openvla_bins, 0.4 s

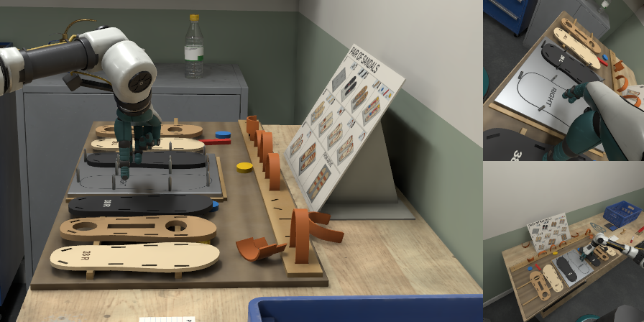R -208 7 1497, -4 96 26, 1 -26 96, 96, tips 15 -9 124, 23 103 125, 6 102 125, -10 40 66, -21 39 60. Base. Camera 525, 3 -96 -29

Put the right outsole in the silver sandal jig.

140 138 94 131 117 123 255 128 128 128 128 128 128 128 128 128 128 128 128 128 128 128 128 128 128
